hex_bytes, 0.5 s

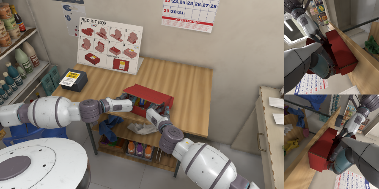R 116 805 686, 43 27 86, -89 0 45, 0, tips 22 38 153, 30 57 153, 6 59 153. L -50 801 761, 27 25 93, -96 2 28, 0, tips 22 -39 153, 30 -59 154, 6 -57 153. Base. Camera 1720, 1 72 69, 100 -2 0

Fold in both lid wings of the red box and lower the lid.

800800800800800800F3E7F87A280480788882B800837801800800800800800800FFF7F883280C8037E78037FE7DE80D800800800
